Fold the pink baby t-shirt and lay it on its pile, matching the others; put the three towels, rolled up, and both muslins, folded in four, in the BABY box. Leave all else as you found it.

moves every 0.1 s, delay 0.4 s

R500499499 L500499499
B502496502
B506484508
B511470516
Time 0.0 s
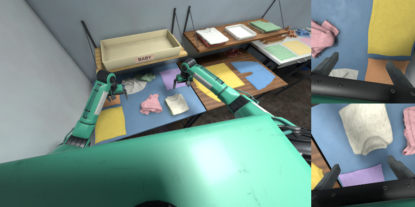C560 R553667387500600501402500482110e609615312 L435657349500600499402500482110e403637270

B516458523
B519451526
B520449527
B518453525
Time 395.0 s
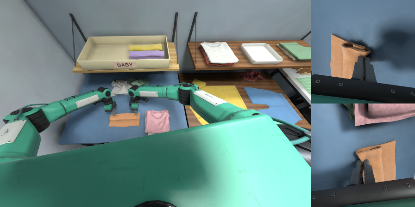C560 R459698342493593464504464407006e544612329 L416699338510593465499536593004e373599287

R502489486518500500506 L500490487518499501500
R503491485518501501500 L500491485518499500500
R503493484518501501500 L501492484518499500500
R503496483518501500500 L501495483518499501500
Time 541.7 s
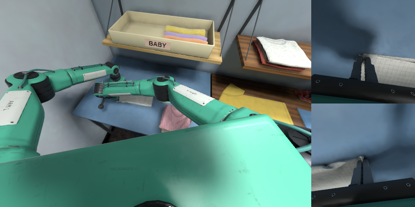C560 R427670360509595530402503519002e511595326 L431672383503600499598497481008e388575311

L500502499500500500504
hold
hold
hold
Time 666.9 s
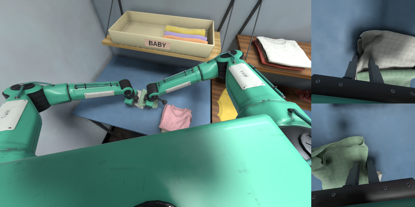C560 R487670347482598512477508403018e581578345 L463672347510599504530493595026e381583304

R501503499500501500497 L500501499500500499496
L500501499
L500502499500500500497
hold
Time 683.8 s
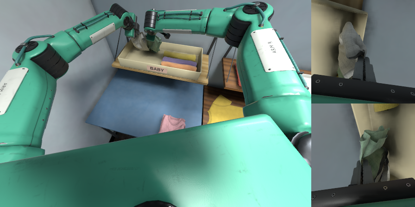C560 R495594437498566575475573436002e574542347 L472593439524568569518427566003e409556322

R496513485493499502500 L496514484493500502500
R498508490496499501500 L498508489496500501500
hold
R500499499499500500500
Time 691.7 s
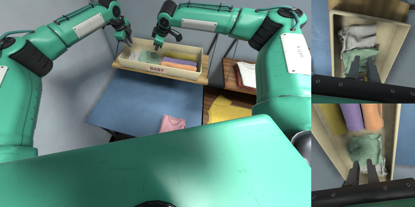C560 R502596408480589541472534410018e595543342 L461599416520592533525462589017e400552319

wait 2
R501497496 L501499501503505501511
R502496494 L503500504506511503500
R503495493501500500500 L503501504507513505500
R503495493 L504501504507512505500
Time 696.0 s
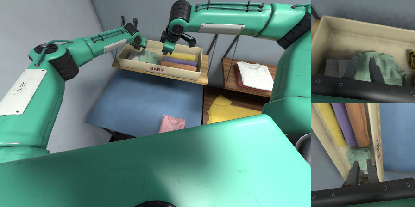C560 R514588386487587547473542414018e610537334 L477615436515575564596503474028e416559324

L500516505
L500515505500500500497
L499515505
L500514504
L499508502
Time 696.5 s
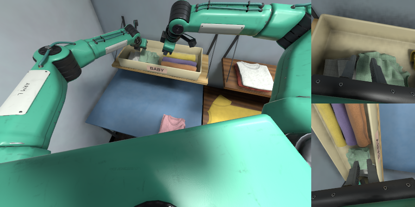C560 R514588386487587547473543414018e610537334 L477618437515575564596503474033e418561324

hold
hold
hold
hold
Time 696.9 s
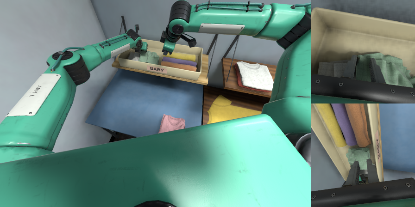C560 R514588386487587547473542414018e610537334 L477625440515576564596503474030e423566324

hold
L500499498500500500496
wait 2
L498498497500500500496
hold
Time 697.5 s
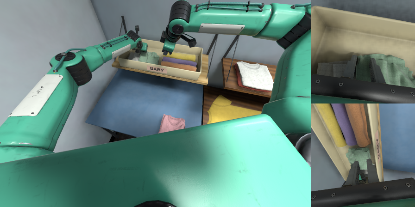C560 R514588386487587547473542414018e610537334 L477626441515575564596503474030e424567324

L499498498500500500496
hold
L500499497501500500496
L499499497
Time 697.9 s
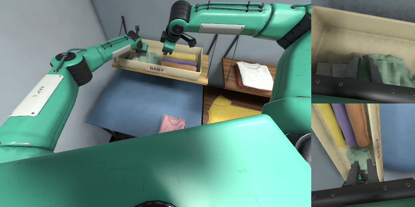C560 R514588386487587547473542414018e610537334 L477626441515576564596503474022e424567324

L498499498500500500496
L499498498
L500498497500500499497
hold
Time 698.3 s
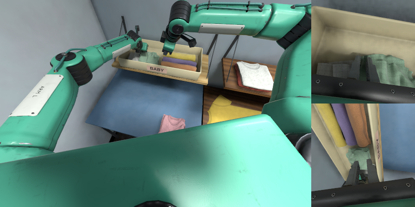C560 R514588386487587547473542414018e610537334 L477626441515575564596504474014e424567324

L498499498500500500497
L499499498
hold
L499499498500500500506
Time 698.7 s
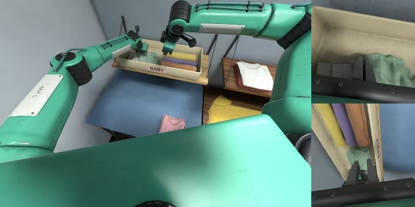C560 R514588386487587547473542414018e610537334 L477626441515575564596503474003e424567324

hold
hold
hold
hold
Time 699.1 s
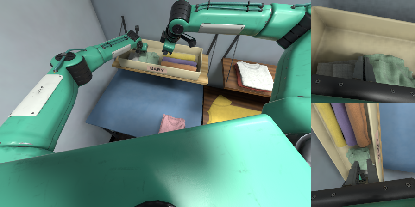C560 R514588386487587547473542414018e610537334 L477626441515576564596503474002e424567324

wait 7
L496498499
L493498500
L491499500
L491499500
L491498500
L492498499
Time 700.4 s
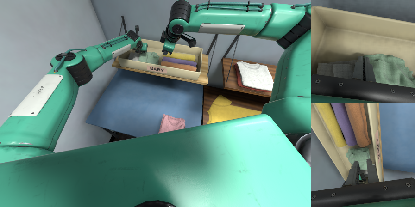C560 R514588386487587547473542414018e610537334 L476626441515576564596503474002e424567324

L492499499
L492499500
hold
hold
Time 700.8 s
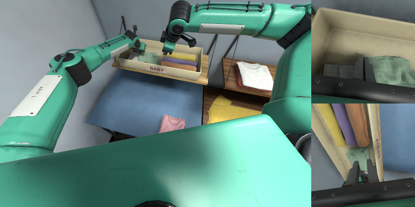C560 R514588386487587547473542414018e610537334 L473626442515576564596503474002e423567324

hold
hold
L498499498500500500516
hold
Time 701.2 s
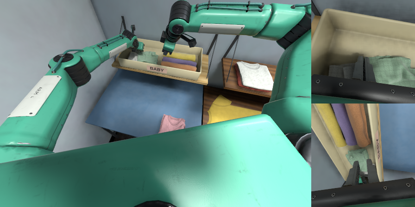C560 R514588386487587547473542414018e610537334 L470626443515576564596503474002e422568324

L498500498
L498500497
L498499497
hold
hold
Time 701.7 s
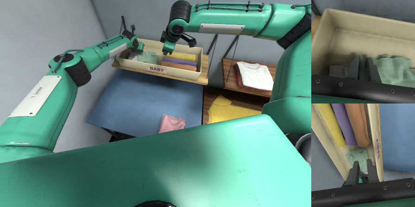C560 R514588386487587547473542414018e610537334 L470627443515576564596503474018e423568324

hold
L496498499
L493497499
L493497499
L495494498
L497488495
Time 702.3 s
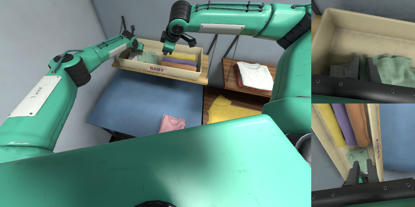C560 R514588386487587547473542414018e610537334 L470627443515576564596503474018e422568324

L498481492
L499475489e488485499
L498471487e486482499
L498472486500499499500e485484497
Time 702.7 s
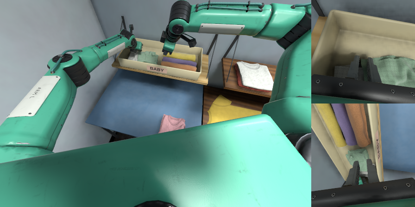C560 R514588386487587547473542414018e610537334 L467626444515576564596503474018e421568324

L497476486499498498500
L497479485497497497500
R499499499 L498479484495495496500
L497480482494493495500
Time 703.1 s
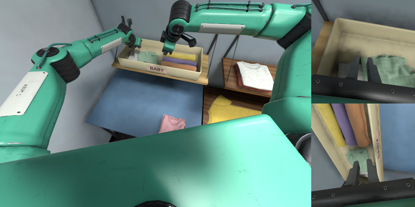C560 R514588386487587547473542414018e610537334 L467616440515576564596503474018e414561323

L497480481493492494500
L497482479493491493500
L497483480493491493500
L497489487495495495500
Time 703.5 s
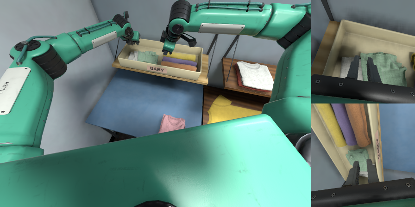C560 R514588386487587547473542414018e610537334 L466606434515577561598498479018e407555322

hold
L500500498499500500500
hold
hold
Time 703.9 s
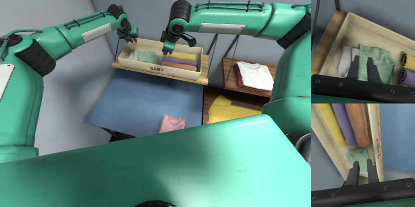C560 R514588386487587547473542414018e610537334 L465599427515582555599487493018e402550320

R502497488500501500540 L494494483499495497540
R504496477500501500540 L488488468498491494540e473490488
R503495472500502501539e507496495 L485486462497490494536
R503496472499503501500 L486487461497490494500
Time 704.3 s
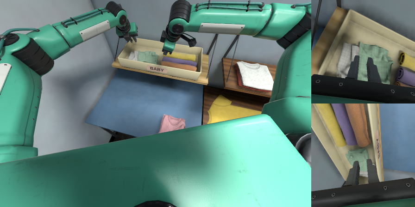C560 R514588386487587547473542414018e610537334 L465598426515583554599486494018e402550320

R504497474499503500500 L488491462497491495500
R505500474499504500500 L488494462496492495500
R505500474499504501500 L489496462496492495500
R504499473499504501500 L490496461497492496500
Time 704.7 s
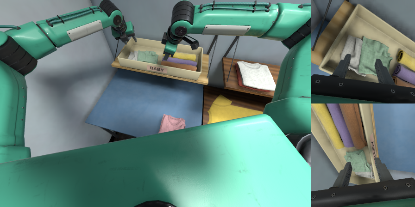C560 R515587379487587547471542414060e613536332 L461594415515584553598479505060e392545315

R504499472500505501500 L491496460497493496500
R504501472500506501500e501497499 L491497459497494496500
R504502472500506501500e499495499 L491498459497494497500
R504502474500506501500e499498500 L492498462497495498500
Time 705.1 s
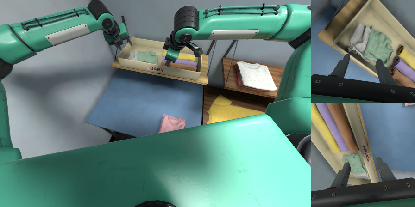C560 R517587368489588547466541415060e616535331 L456592399515585551594472519060e379544307

R502501483499504501500 L495499476498497499500
hold
hold
hold
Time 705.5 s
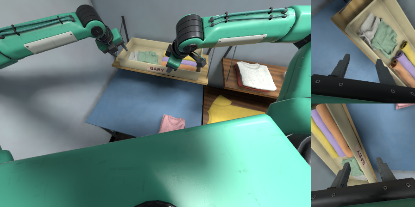C560 R519587356491587548458540419060e617534330 L452591382514586549590468530060e369543299

hold
hold
hold
L500499498
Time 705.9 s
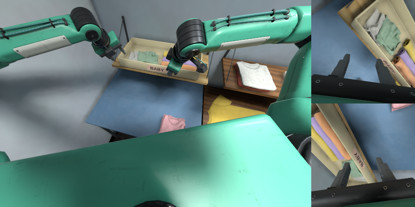C560 R520588352492588547454539420060e617534330 L451591377513587548589468533060e367543297

hold
hold
hold
hold
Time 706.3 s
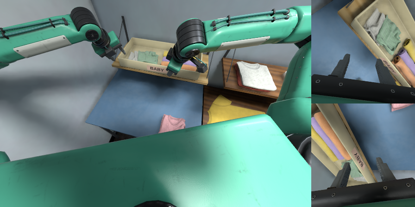C560 R520588352492588547455539420060e617534330 L451590377513587548589468533060e367543297

hold
hold
hold
hold
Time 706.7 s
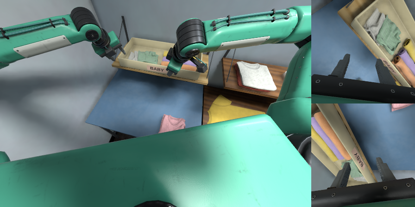C560 R520588352492588547455539420060e617534330 L451591377513587548589468533060e367543297

hold
hold
hold
hold
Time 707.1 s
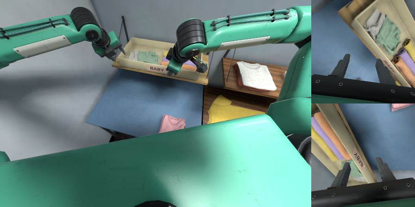C560 R520588352492588547455539420060e617534330 L451591377513587548589468533060e367543297

hold
hold
hold
hold
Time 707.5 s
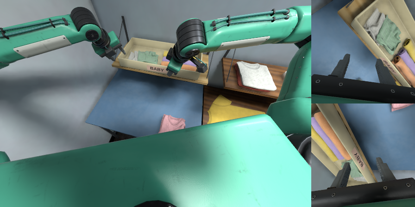C560 R520588352492588547455539420060e617534330 L451591377513587548589468533060e367543297

done
